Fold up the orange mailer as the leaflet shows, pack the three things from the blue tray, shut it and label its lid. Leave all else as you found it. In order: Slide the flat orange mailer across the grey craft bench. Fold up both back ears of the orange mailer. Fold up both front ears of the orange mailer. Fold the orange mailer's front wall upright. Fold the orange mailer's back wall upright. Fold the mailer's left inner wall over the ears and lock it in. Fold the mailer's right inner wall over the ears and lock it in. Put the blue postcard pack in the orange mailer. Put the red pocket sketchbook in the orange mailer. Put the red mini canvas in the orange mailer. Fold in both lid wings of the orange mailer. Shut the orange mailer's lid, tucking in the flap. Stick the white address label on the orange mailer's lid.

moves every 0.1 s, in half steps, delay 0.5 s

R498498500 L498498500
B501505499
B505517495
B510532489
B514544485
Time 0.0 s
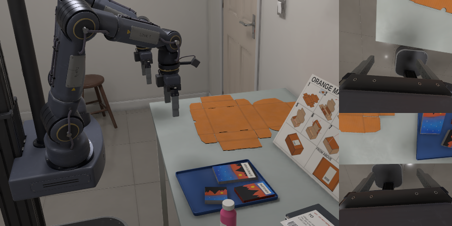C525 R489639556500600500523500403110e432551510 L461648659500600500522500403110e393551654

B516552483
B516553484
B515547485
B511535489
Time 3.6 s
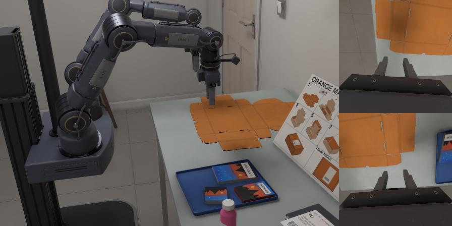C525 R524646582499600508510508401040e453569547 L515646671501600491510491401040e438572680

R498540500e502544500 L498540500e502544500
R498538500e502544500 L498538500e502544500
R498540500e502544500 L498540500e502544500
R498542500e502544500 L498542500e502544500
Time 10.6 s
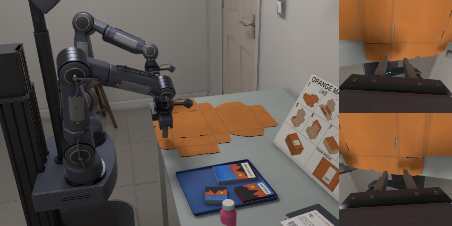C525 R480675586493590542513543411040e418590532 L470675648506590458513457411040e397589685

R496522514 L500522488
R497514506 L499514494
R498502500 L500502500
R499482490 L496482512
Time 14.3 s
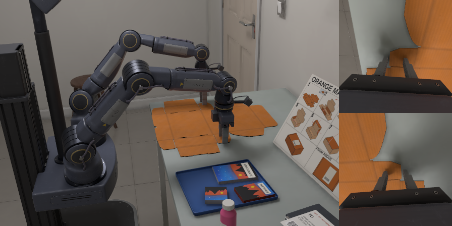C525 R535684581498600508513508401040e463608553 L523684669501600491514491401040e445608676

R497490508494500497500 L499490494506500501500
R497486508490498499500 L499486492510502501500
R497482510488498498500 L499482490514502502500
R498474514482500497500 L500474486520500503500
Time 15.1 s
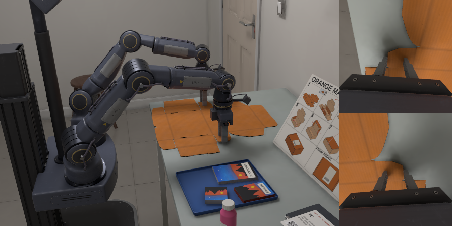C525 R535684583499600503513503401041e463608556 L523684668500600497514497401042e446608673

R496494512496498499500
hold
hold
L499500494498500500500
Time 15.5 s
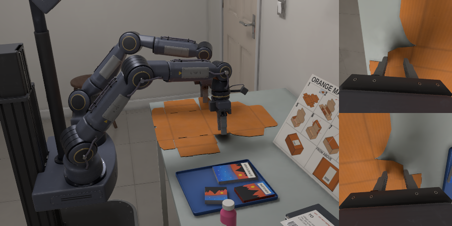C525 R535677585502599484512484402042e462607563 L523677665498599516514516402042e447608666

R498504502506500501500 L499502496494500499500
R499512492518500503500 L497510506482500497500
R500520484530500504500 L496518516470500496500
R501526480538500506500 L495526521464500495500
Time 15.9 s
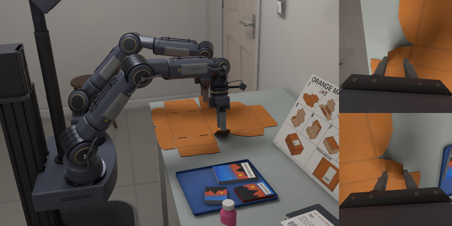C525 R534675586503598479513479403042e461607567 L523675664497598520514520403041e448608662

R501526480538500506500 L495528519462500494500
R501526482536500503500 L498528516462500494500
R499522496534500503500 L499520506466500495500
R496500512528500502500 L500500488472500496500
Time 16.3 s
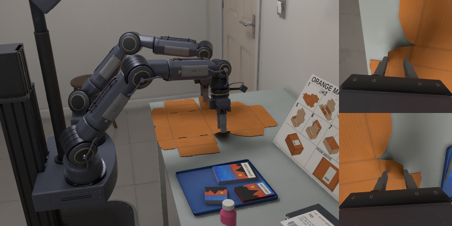C525 R535677585501599487513487402041e462607565 L523677665498599513514513402041e447608664

R496476530526500504500 L500476470476500496500
R493458549530500504500 L505458450472500496500
R488454569536500505500 L508454432464500495500
R487462577536500505500 L509462423462502494500
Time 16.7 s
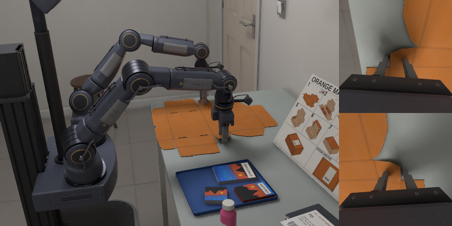C525 R535682582498599510513510401040e462608553 L523682669501599489514489402040e445608677

R490474567532500505500 L508472432468500495500
R491490559528500504500 L507488438472500496500
R490504555524500502500 L504504444476500496500
R492518543514500500500 L504520458486500498500
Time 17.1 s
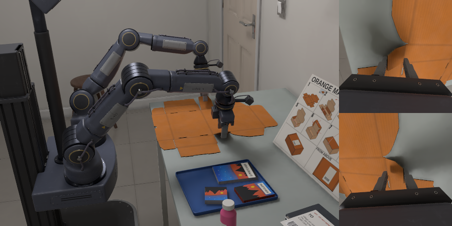C525 R534677588495594534512534407041e463608547 L524677662505594467513466407041e444609682

R493524531 L503526468
R495526521 L501526478
R496522514 L500520488
R497512508 L497512493
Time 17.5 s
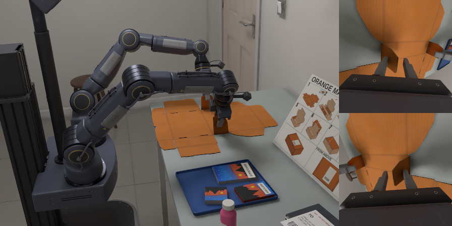C525 R532674602492584553511554416040e464610546 L526673648507584447512446417040e444610684

R498502500 L498502498
R500482488 L497482510
R502466470494500499500 L494468527506500501500
R507468438468500495500 L491470561532500505500
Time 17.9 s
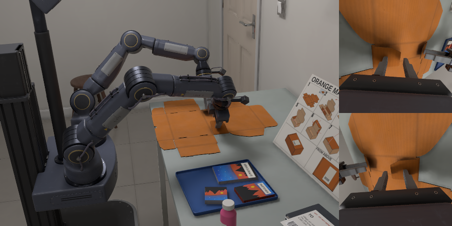C525 R531679608492582557511557419040e465611546 L527678642508582443511443419040e446612683

R496484420448500494500 L476484577553500508500
R451498434452500495500 L436496551547500507500
R402506453466500495500 L392506520534500505500
R379510456477500495500 L369510511524500502500
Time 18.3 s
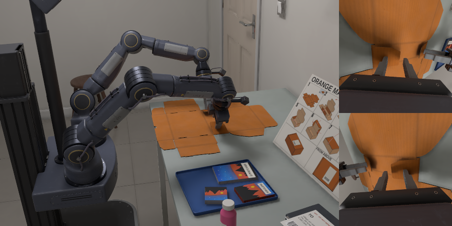C525 R532677607492582556511557419040e465611546 L526677643508582444511443419040e446612683

R382510448480500497500 L372510517518500501500
R385510443484500500500 L375510524516500502500
R387510443484500500500 L377510526516500504500
R385510441484500500500 L373510528518500505500
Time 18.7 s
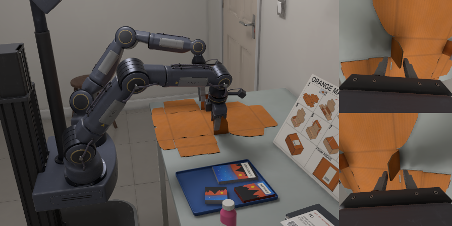C525 R526675594495595530513530406040e459605549 L517675654503595470513470406040e441605679

R397508446486500498500 L383508523516500504500
R436506466492500499500 L429504514
R475502488496500501500
hold
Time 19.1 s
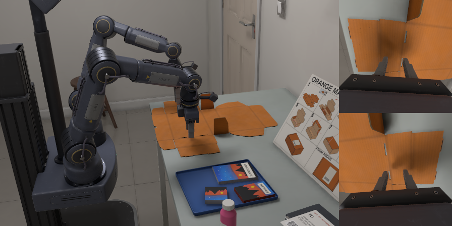C525 R501677583498599517513517402040e439593542 L491677658503599483513483402040e419593681

L500500500
hold
hold
R498498500
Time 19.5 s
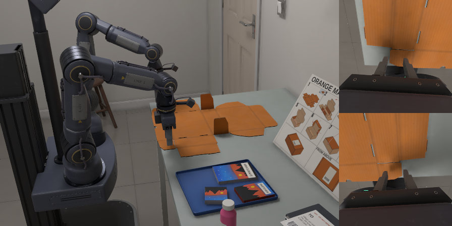C525 R484679574499600509513509401040e421589535 L472679662502600491514491401040e401589683

R498496500
hold
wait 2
R498516500 L498514498
R496532497 L497530495500500498500
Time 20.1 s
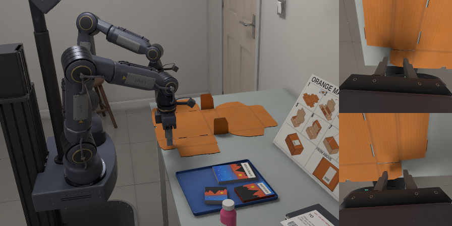C525 R484679574498600508513509401040e422589535 L472679662501600491514491401040e401589683

R496532497 L496532497
R498520502 L496520497
R499510508500498498500 L499508492
R496504512 L502502486
R497498510 L502498488
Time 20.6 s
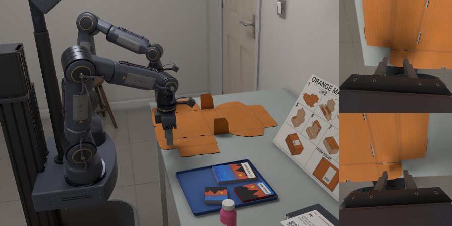C525 R484680574499600509513509401040e422589535 L472680662501600491514491401040e402589683

R497496508 L499496494500500500500
R497494506498500500500 L499494494502500500500
R497490506494500499500 L499490494506500501500
R499488508490500499500 L499488492510500501500
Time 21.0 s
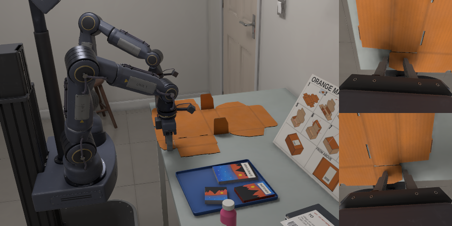C525 R484685575499600508514509401040e424590536 L472685661501600491514491401040e404589683

R499484510488500498500 L499484490512502502500
R498476514482500497500 L502476486518502503500
R495468518476500496500 L503468482522500501500
R495464521476500496500 L501464478524500502500
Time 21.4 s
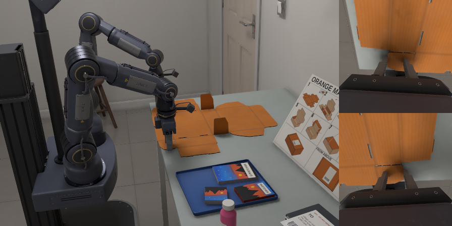C525 R484685575499600507514507401042e424590536 L472684660501600493514493401042e404589683

R495468523480500497500 L502470476522500503500
R495482519488500496500 L501482480
L500494488502502500500
hold
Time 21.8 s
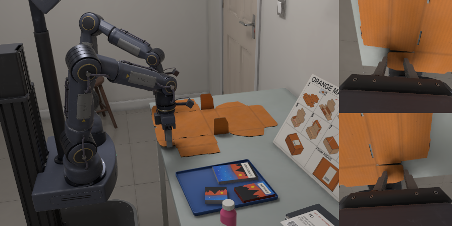C525 R484681576500600496513496401042e425589538 L472681660499600504514504401042e406589681

hold
hold
R499510494518498505500 L497510506484500498500
R501520482529498506500 L496518516470500496500
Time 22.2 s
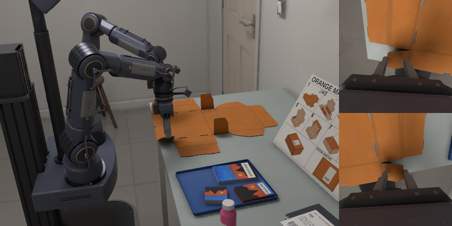C525 R483675579503598480513480403042e427589542 L472675657497598520514520403042e409589677

R501528478538500506500 L495526521462500494500
R501526480538500504500 L495528519460500494500
R500528484538500504500 L496528516462500494500
R499522494534500505500 L497522506466500495500
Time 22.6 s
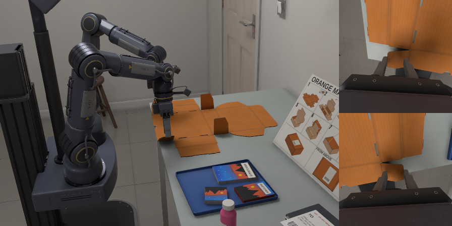C525 R483675579503598480513479403042e427589542 L472675657497598520513520403042e409589677

R499502510528500504500 L501502490472500496500
R496480526524502502500 L504480474476500496500
R491462547530502502500 L505462452472500496500
R488454567536500505500 L508454432464500495500
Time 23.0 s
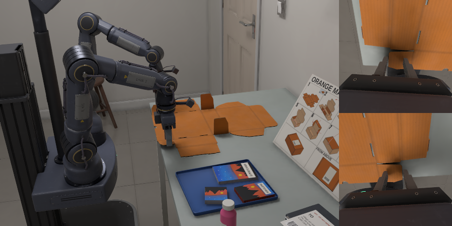C525 R484681575499600507514507401040e423589536 L472681661501600493514493401040e403589682

R487460577536498505500 L509460423462500494500
R490472569532500505500 L508472430468500495500
R489488561530500504500 L505488438472500496500
R490504555526500504500 L504504444476500496500
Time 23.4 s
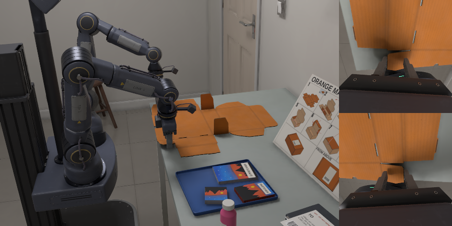C525 R484682576497597524513524404042e421590534 L472681659503597476513475404042e401590685

R492518543516500502500 L504518456484500498500
R493524533 L503524466
R495524523 L501524478
R496520514 L500520486
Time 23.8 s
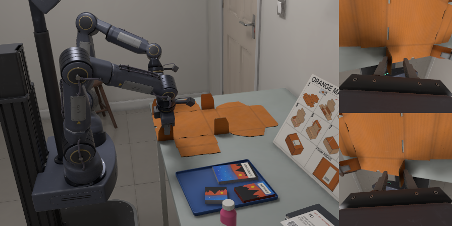C525 R482673592493587549512549414040e420590533 L474673644507587451512451414040e400590685

R497514508 L499514492
R498504502 L498504498
R499484490 L497484510
R502468474494500499500 L494468525504500501500
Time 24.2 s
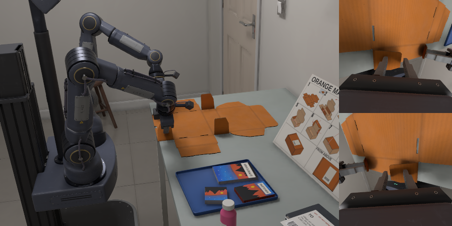C525 R480677600492582557511557419040e424590534 L476677635508582443511443419040e404590685

R507470442470500496500 L490470557528500504500
R518482422449500492500 L496482582551500508500
R562498436449500492500 L543496579552500506500
R605510459462500494500 L589510566540500506500
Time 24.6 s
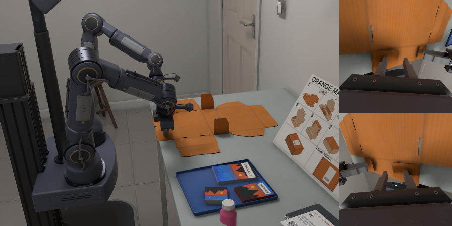C525 R480679602492582557511557419040e426591535 L476679634508582443511443419040e406591685

R612518442472500498500 L590520586530500504500
R589516404476500496500 L558516616524500504500
R572512381477500495500 L537512635522498501500
R566512384479500495500 L531512630522500501500
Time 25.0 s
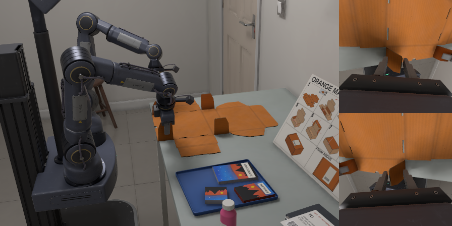C525 R483674590495593536513537408040e422590534 L475674647505593464513463408040e401590684

R541508425486500498500 L520508584514500500500
R515502470 L507502531506500501500
hold
hold
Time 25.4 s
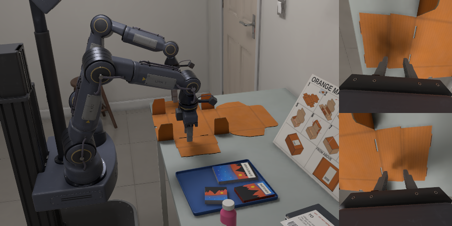C525 R504677575497599517514517402040e435592540 L491677667502599483514483402040e416592682

hold
L498500500
R500508500 L498508500
R502524500 L500524498
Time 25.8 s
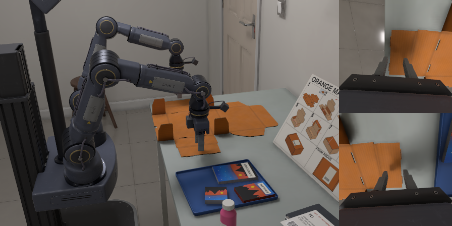C525 R512679562498600509514509401040e440595539 L495679681501600491514491401040e420595684

R502532502 L502530498
R502526502 L502526498
R497516506496500497500 L499516494502500498500
R497506510494500497500 L500506488506500499500
R496500512494500499500 L500500488506500501500
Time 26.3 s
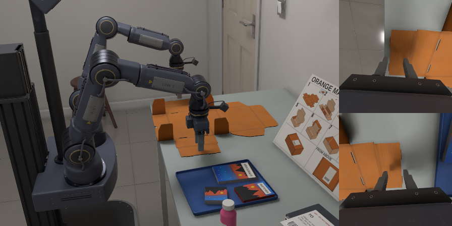C525 R512679562499600509514509401040e440595539 L495679681501600491514491401040e420595684

R499498508
L499498494500500500500
hold
hold
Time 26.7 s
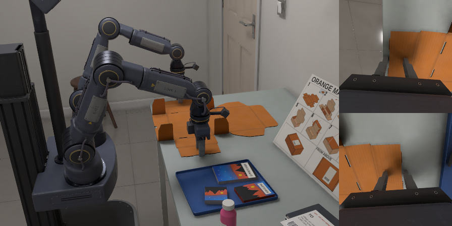C525 R512685562499600508514508401040e443596540 L496685680501600492514492401040e423596684

R497494506500500500500 L499496494500500500500
R497492506496500499500 L499492494504500501500
R497484508484500498500 L499486492514500502500
R496478512474500496500 L500478488526502504500
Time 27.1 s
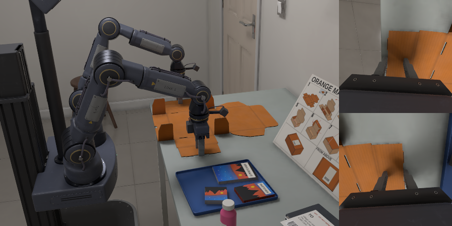C525 R512685563499600505514505401041e443595541 L496685680501600496514496401041e423595683

R498472516468498495500 L500472484534502505500
R497470520466498495500 L501468478534500503500
R496470526464500495500 L504470474536500503500
R493472531464500495500 L504472470536502505500
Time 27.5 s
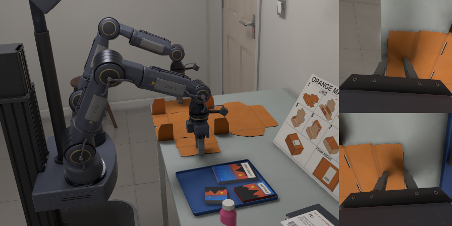C525 R512685563500600503513503401041e443595542 L496685679500600498514497401041e423595682

R495476534467500493500 L505476466534502505500
R495480534471498494500 L505480466530500502500
R496488528482498497500 L502488474518500501500
R497494506498500500500 L499494496500500500500
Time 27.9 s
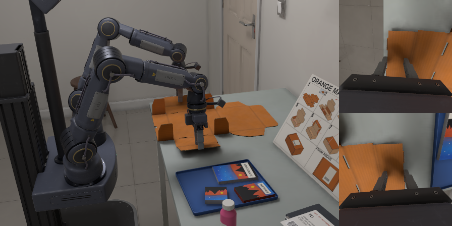C525 R512680564502598480514480403042e442594548 L496680678497598520514520403043e425594675

R501506482528500504500 L495506518470500496500
R502518460555500508500 L492518539445500492500
R502516456567500510500 L492516543433500490500
R503508466566500508500 L493510533435500490500
